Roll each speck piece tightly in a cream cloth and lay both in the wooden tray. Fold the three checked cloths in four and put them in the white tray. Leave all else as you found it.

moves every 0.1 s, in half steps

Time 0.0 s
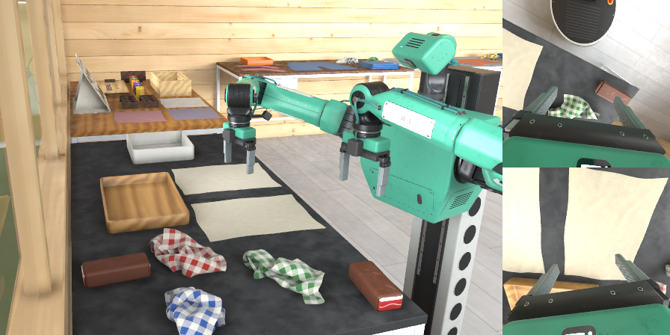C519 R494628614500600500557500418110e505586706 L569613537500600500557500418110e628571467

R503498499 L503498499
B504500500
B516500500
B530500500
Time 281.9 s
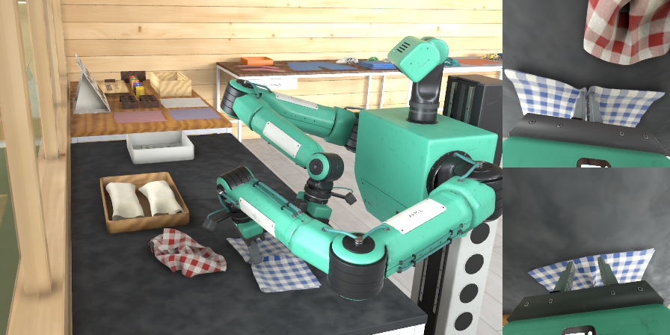C519 R535655542476597492532500405045e495576617 L508662531525597508468500595004e552617454

R501488503
R502488501
R502490501
R500490500
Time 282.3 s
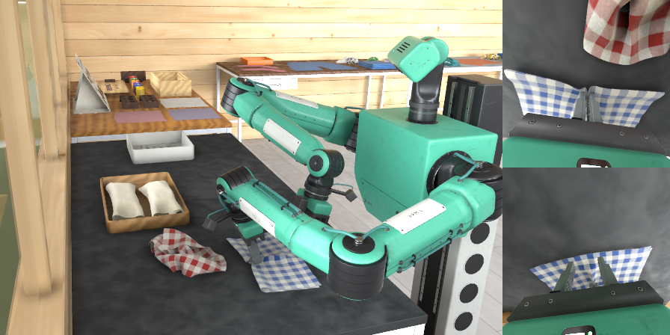C519 R535653542476597492532500405045e496575618 L508662531525597508468500595004e552617454

R500490500
hold
hold
hold
L500498500
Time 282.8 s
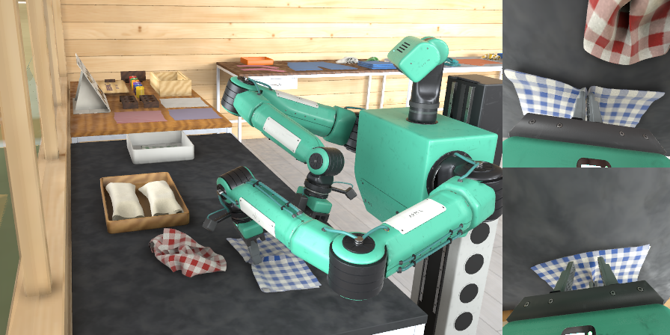C519 R535652542475597492532500405045e496574618 L508662531525597508468500595004e552617454

R499498502 L498496499501500498500
R496498500 L496492500501500494500
R492498498 L492490498502500492500
R490500497 L486492497503500490500
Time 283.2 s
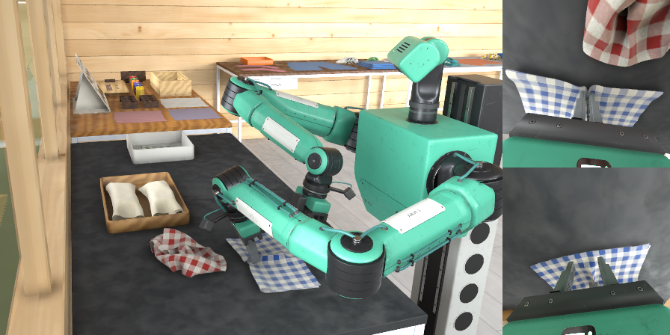C519 R534652541476597492532500405045e496574619 L507661531528596509468500595004e551617455

R486500497499500502500 L485494494503500490500
R482498495 L482496495503500490500e491492511
R479496493498500503500 L482496495503500490500e489480512
R477498492 L481496494503500490500e488480514
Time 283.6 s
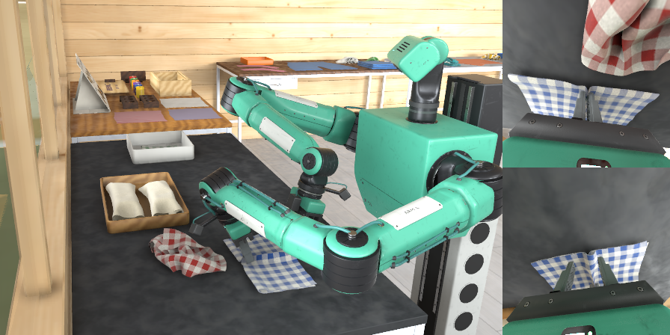C519 R530652540474596491532500405045e495574620 L503661529535593512468500595004e550615458

R479498493500500504500 L481496494503500490500e487484516
R484498496 L486498497
R490498497 L492498498501500498500
R497498498499500502500 L498498499
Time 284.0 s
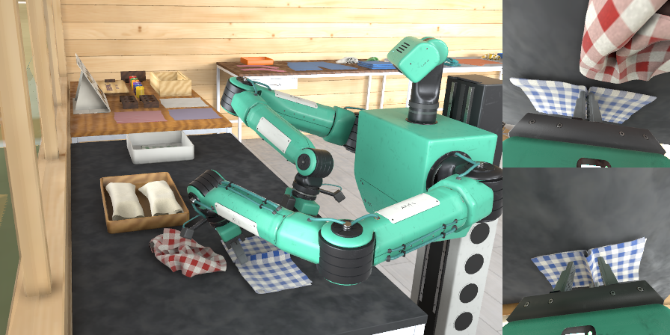C519 R526652539473596491532500405045e495575620 L500660528540591513468500595004e548613460

hold
R502498501 L502498501500500500500
hold
hold
R500500500
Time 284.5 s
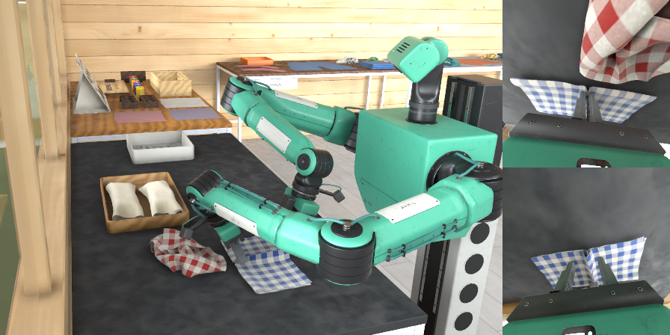C519 R526652539472596491532500405045e495575620 L499660528540591514468500595004e548613460

R498504499501500498500
R493510496500500496500
R491516495500500496496
R491520495502500497500
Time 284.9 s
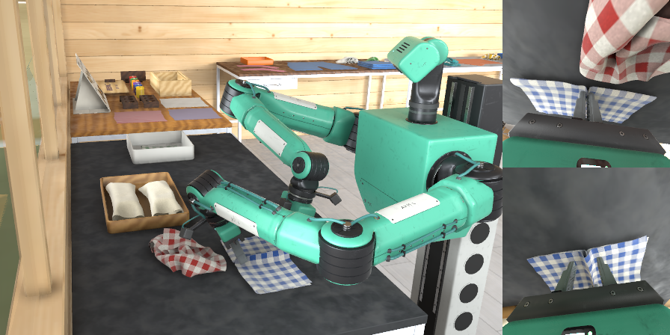C519 R524654538475596491532500405041e495577621 L499660528540591514468500595004e548613460

R495522497501500498497
R498522499
R502520501
R502514501
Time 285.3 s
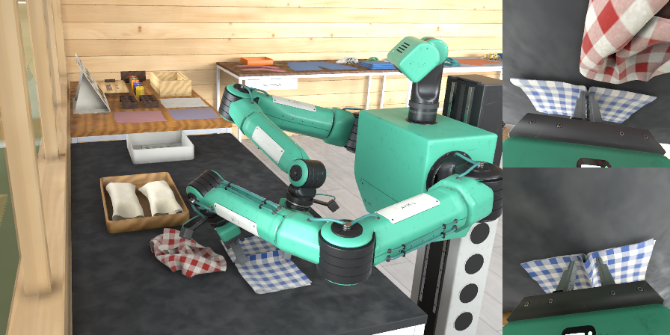C519 R523659537475597492532500405039e494580620 L499660528540591514468500595004e548613460

R502508501
R502504501
hold
hold
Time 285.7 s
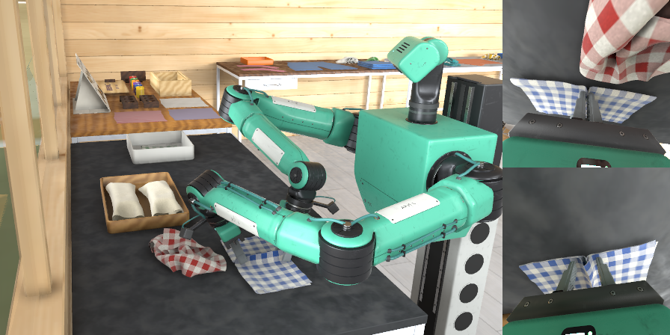C519 R523660537475597492532500405039e494581619 L499660528540591514468500595004e548613460

R502498501500500500490
hold
hold
hold
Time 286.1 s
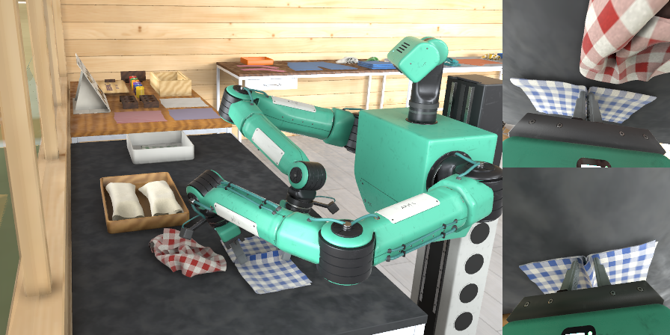C519 R523660537475597492532500405029e494581619 L499660528540591514468500595004e548613460

R502500501500500500490
R502500501500500500490
R502500501500500500503
hold
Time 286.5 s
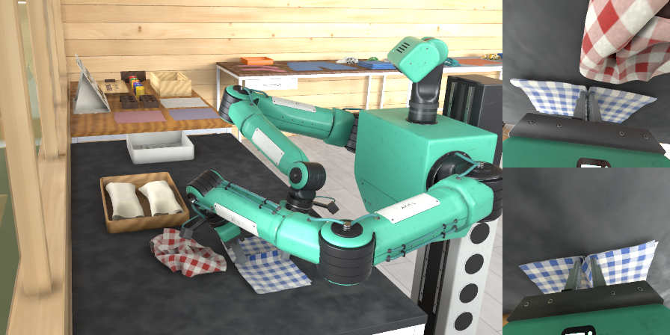C519 R523660537475597492532500405022e494581619 L499660528540591514468500595004e548613460

R502498501500500500493
R502498501500500500490
R502500501
hold
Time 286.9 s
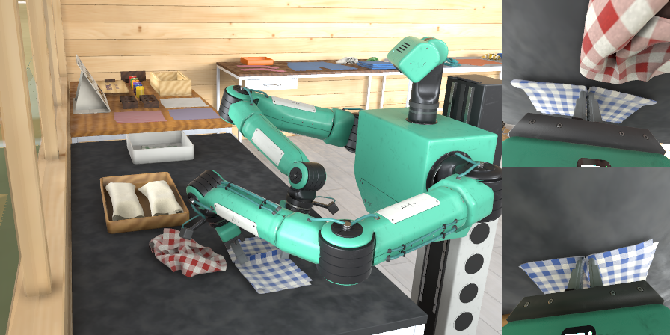C519 R523660537475597492532500405012e494581619 L499660528540591514468500595004e548613460

R502500501500500500496
hold
R502500501500500500495
hold
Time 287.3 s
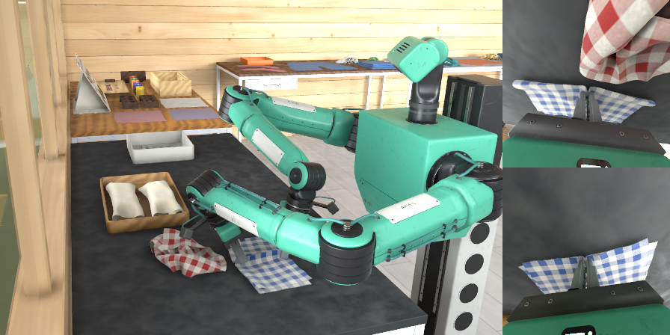C519 R523660537476597492532500405004e494581619 L499660528540591514468500595004e548613460

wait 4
R502492501 L502492501499500502500
R502482501e503484502 L502482501498500503500
R504466500e504476505 L503466502498500508500
R506452501 L506452501496500511500
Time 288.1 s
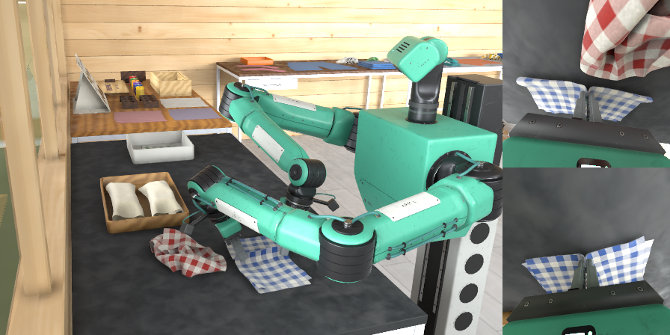C519 R524657537476597492532500405004e494578620 L499657528537592513468500595004e548611459

R506440501 L506440501495500513500e503444490
R506434501e507484508 L505432503496500511500e504432493
R505430503e511466513 L507428504497500510500e505442496
R505430503 L507430504498500508500e503460499
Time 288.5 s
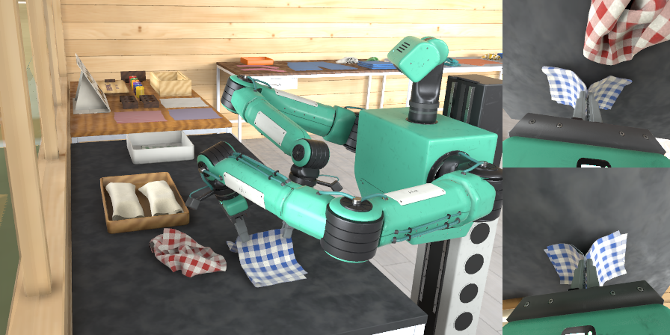C519 R525644538476597492532500405004e496572622 L500644528530595510468500595004e549599457

R506428501 L506428501499500506500e501462503
R506430501 L506430501497500505500e506446501
R503430502 L505430503e505436507
R503428504 L504428505499500502500e503442511
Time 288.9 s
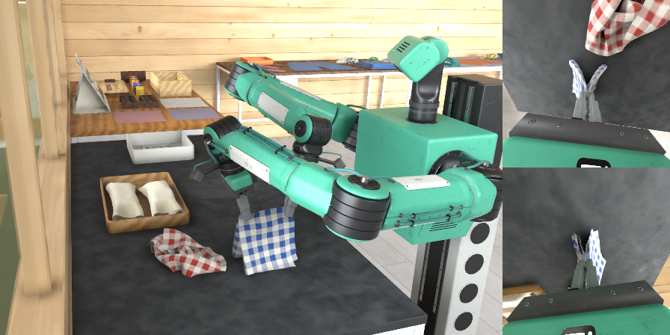C519 R526630538476597492532500405004e499564625 L501630529526596508468500595004e551588457

R503430502 L503428504e506448510
R502432501 L503430502499500502500e509438512
R503436499 L504436500e509444512
R503442502 L503444502e506462510
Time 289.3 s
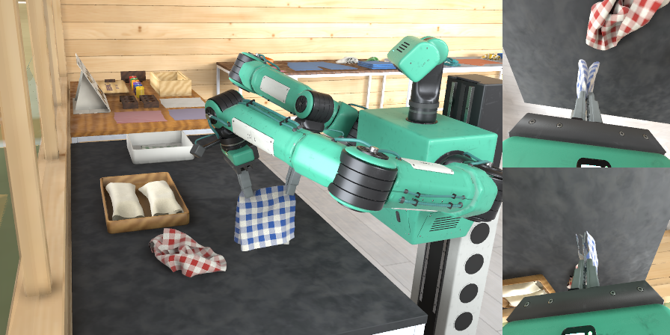C519 R526615538476597491532500405004e502557627 L501615529525597508468500595004e553576459

R502460501 L502460501e501478510
R502476501 L501474503e503482506
R500488500 L502488501e502488505
hold
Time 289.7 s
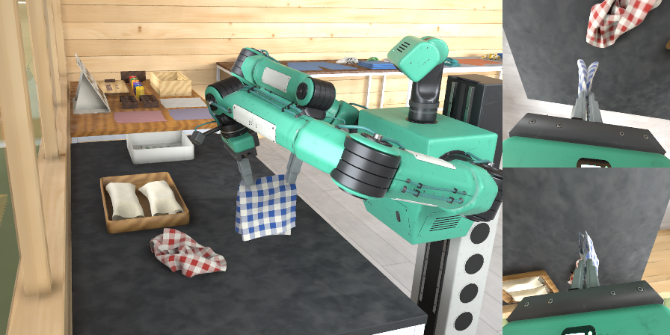C519 R526609538476597492532500405004e503555628 L501610529525597508468500595004e553571460

L502498501
hold
hold
hold
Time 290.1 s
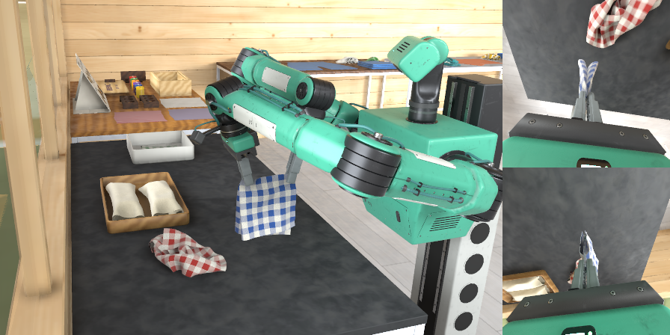C519 R526609538476597492532500405004e503555628 L501609529525596508468500595004e553571461

hold
hold
hold
hold
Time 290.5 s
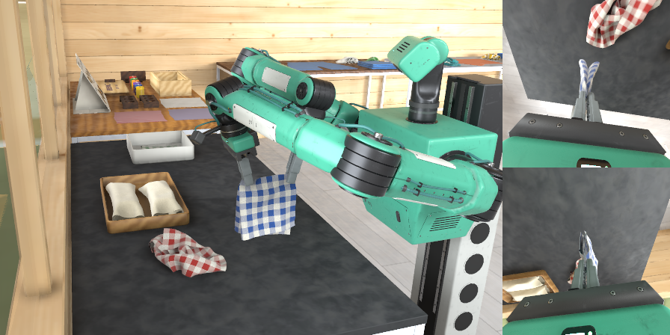C519 R526609538476597492532500405004e503555628 L501609529525597508468500595004e553571461

hold
hold
hold
hold
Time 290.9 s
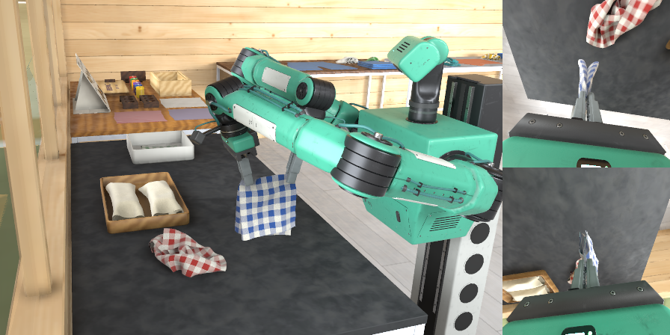C519 R526609538476597492532500405004e503555628 L501609529525596508468500595004e553571461

B500498500
B501494499
R503498502 B502487497
B502480495
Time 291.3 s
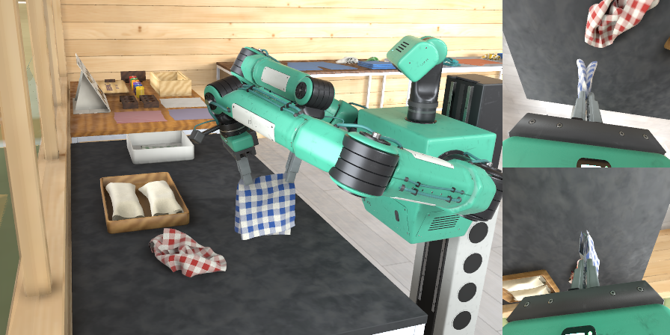C519 R525609540476597492532500405004e502555631 L500609531525597508468500595004e552571463

B503473494
B504467493
B505461492
B505455490
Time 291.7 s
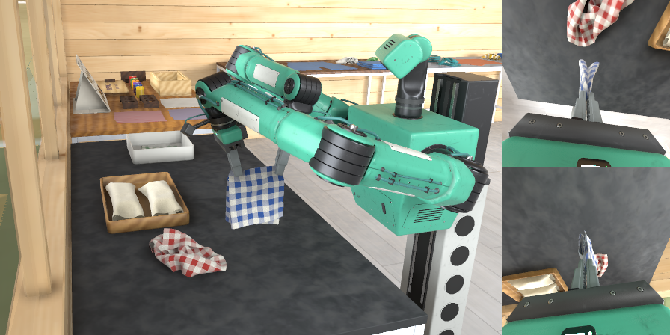C519 R518609554476597492530500405004e497555645 L493609546525597508470500595004e544571477

B505450489
B506445488
B506440487
B507436486
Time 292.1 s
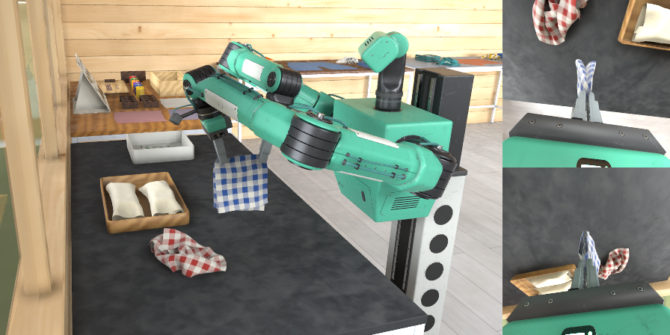C519 R508609578475597493526500404004e490555670 L483609571525597507474500596004e531571500

B507433486
B508430485
B508428484
B508426484
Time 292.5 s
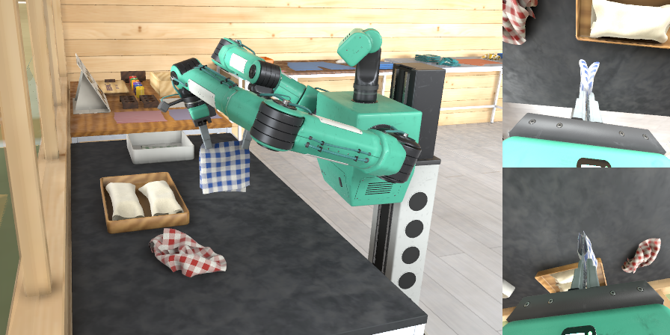C519 R496609610475597494522500403004e482555702 L471609604526596506478500597004e515571530

B508425484
B508423484
B508423483
B508424483
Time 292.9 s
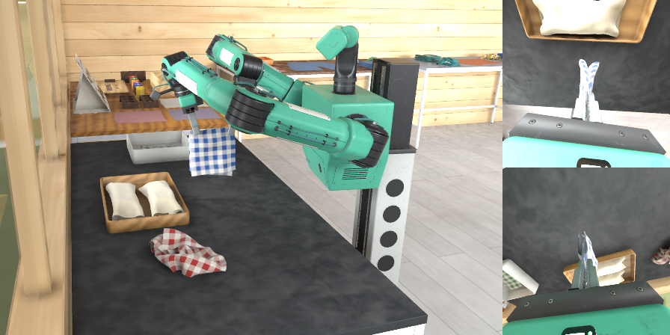C519 R485609645475597495518500402004e475555738 L459609640526596504482500598004e500571565

R502498501 B508425484
B507427484
B507429485
B507432485
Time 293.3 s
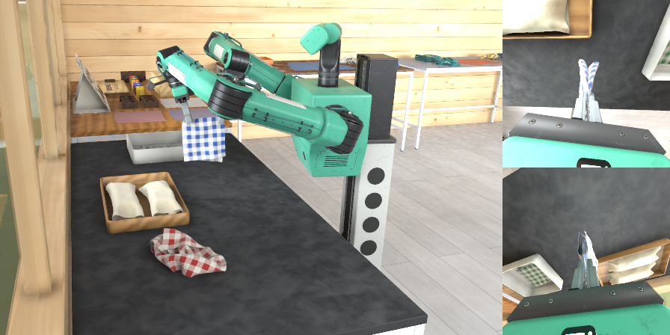C519 R475609680475597496513500401004e470555772 L449610676526596503487500599004e487571598

B507435486
B507440487
B506444488
B506449489
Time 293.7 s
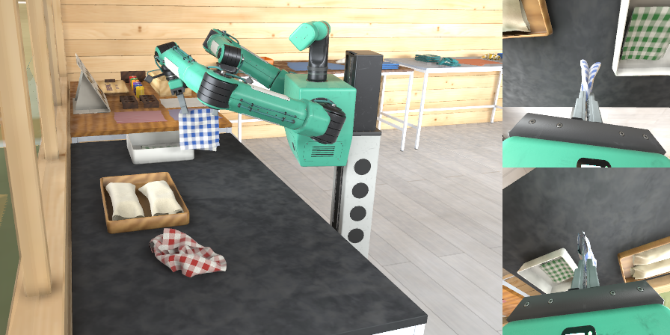C519 R468609709475597497509499400004e466555802 L442609706526596502491500600004e477571627

B505453490
B505459491
B504465492
B503471493
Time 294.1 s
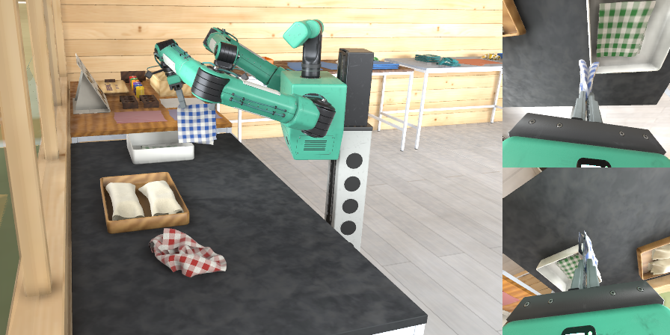C519 R464609730475597498507499400004e465555822 L438609727526596501493501600004e471571647

R503498495502500501500 B502477495
R504498497 B502484497
B501491498
L502498497502500501500
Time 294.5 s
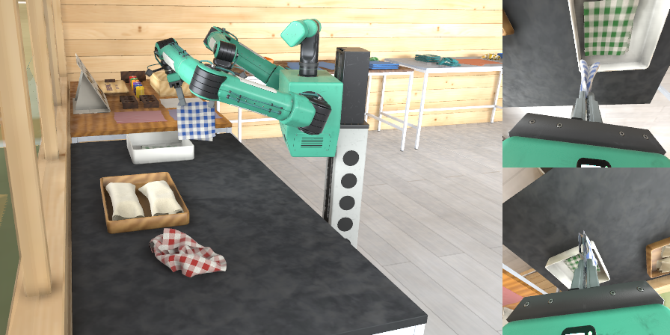C519 R463609738474597498506500400004e465554830 L436609736526596501494501600004e468571656

L502498497
hold
hold
hold
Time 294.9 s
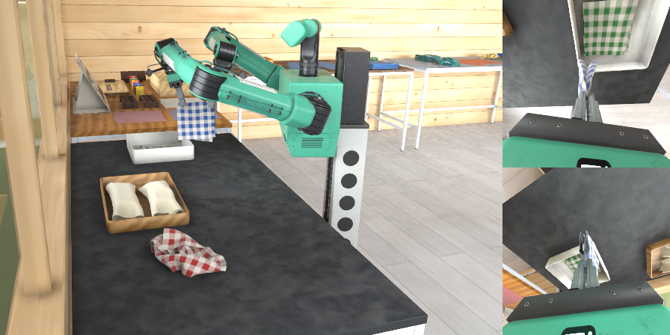C519 R463609738474597499506500400004e465555830 L436609736526597502494500600004e468571655

hold
hold
hold
hold
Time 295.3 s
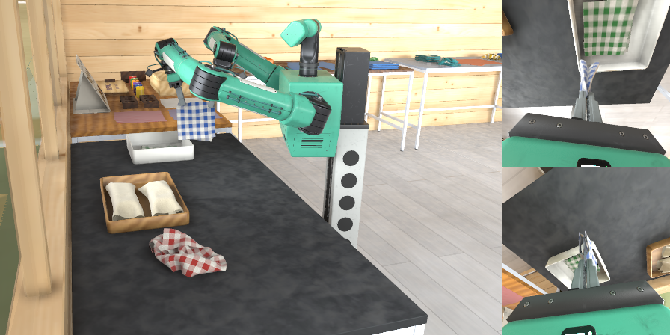C519 R463609738474597499506500400004e465555830 L436609736526597502494500600004e468571655

hold
hold
hold
hold
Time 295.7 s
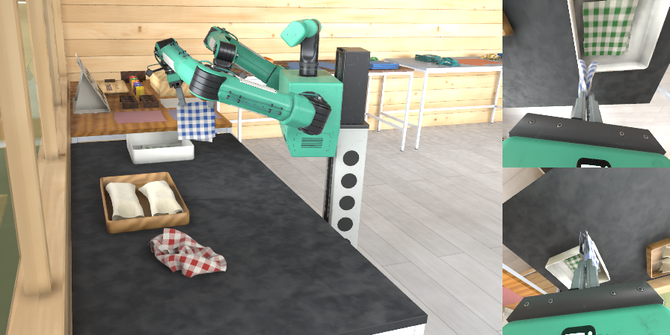C519 R463609738474597499506500400004e465555830 L436609736526597502494500600004e468571655

hold
hold
hold
hold
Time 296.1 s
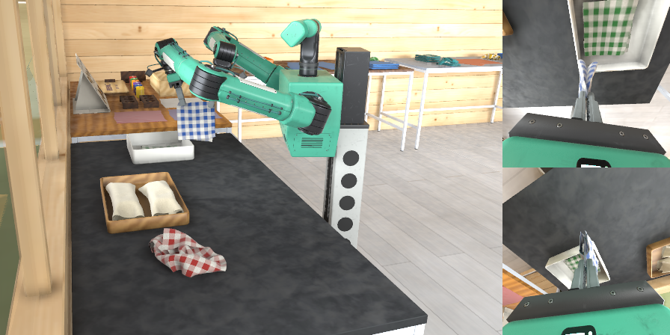C519 R463609738474597499506500400004e465555830 L436609736526597502494500600004e468571655

hold
hold
hold
hold
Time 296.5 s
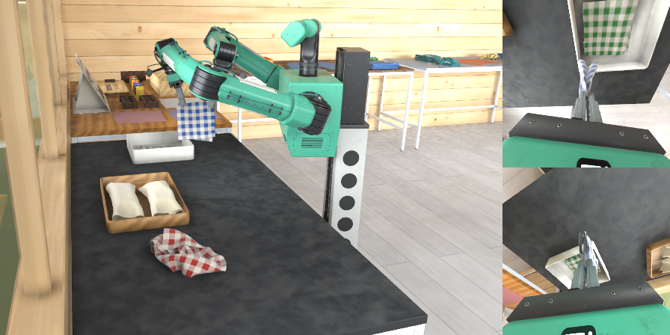C519 R463609738474597499506500400004e465555830 L436609736526597502494500600004e468571655

R500498500 L500498500
R491498504 L492498502
R479500509 L478498506
R456500517503498499500 L457498515503498499500
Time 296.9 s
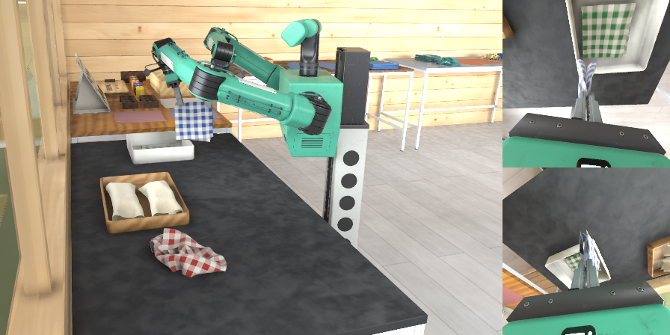C519 R460610739474597499506500400004e464555831 L433609736526597502494500600004e468572657

R436498524504496500500 L438498521504494500500
R422498532506494501500 L424500526506492501500e483506555
R421500539508492502500 L421500531508492502500
R423498544510490503500 L422498537510490503500
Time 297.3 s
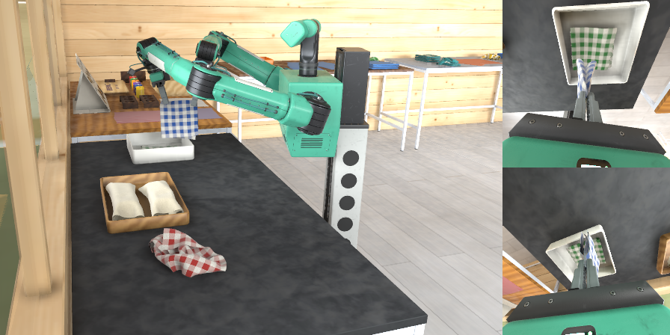C519 R443610746474597502511505401004e463560836 L417609742526596508489495599004e464573667

R424498549511488504500 L426498539511488504500
R426500555513486505500e503510527 L428500542513488505500
R427504560516486504500 L431504546515486506500
R431510567518482505500 L434512553517482507500
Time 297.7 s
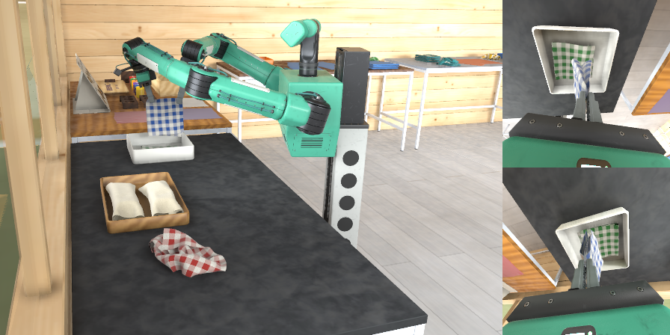C519 R427610758472595509521515403004e464562842 L402610751522596520479485597004e461576681

R434522569518480505500 L439520553518480505500
R450530561515486506500 L451530551516484504500e495522562
R466538550511492504500 L467540543511490504500e495526550
R482546533508498502500 L482546531507496504500e495530534
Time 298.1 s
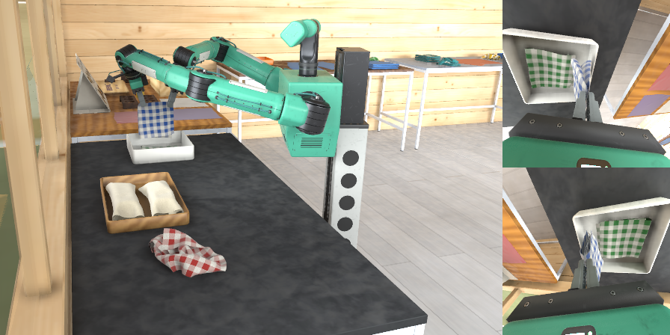C519 R417618770468594515529525408004e465567849 L392618761518594530471475592004e460581693

R491550516 L490550517505500503500
R503544490503500502500 L501544489
R511534467503500502500 L511534467503500502500
R518528455505500503500 L519528453505498503500
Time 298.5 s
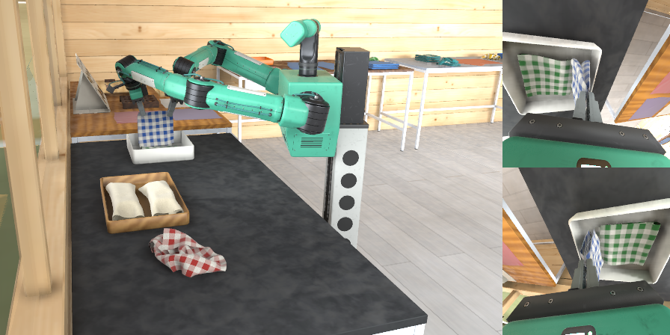C519 R417627767467593517528527408004e462570848 L392627759517593533471473592004e459586688

R519526453505498503500 L518526455505500503500
R516528459506498501500 L516528459505500503500
R514528462506500501500 L516528463506500501500
R516530463506500501500e485504453 L515528460506500501500e506520444
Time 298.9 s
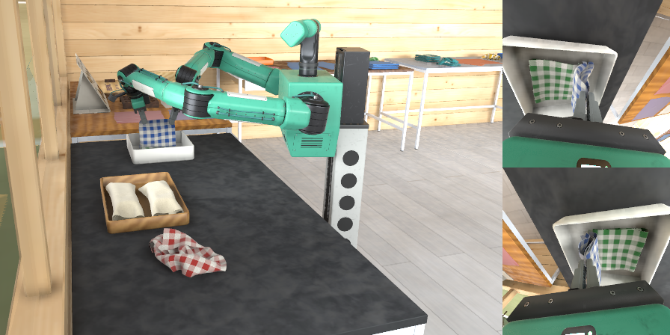C519 R420633759466592521528531409004e459572839 L395633751515592536472469591004e459591673

R517530461505500503500 L515530460506500501500e505518450
R516530463503500502500 L516530463506500501500
R512534466503500502500 L515534465
R511536467503500502500 L512536466503500502500
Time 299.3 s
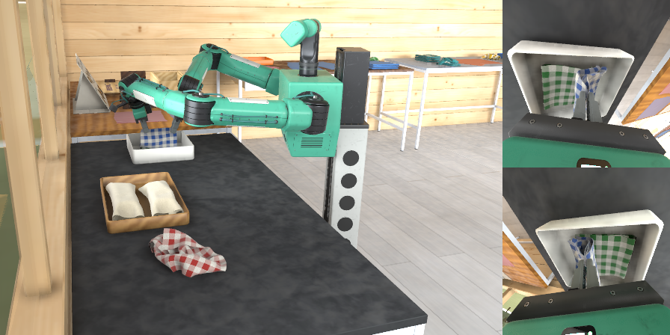C519 R423640751465590524528535410003e456573830 L398640743514591539472465590004e461595662

R514536467503500502500 L511536467503500502500
R516534468 L513534468
R515534469 L513534468
R511534472 L512534470e510514474
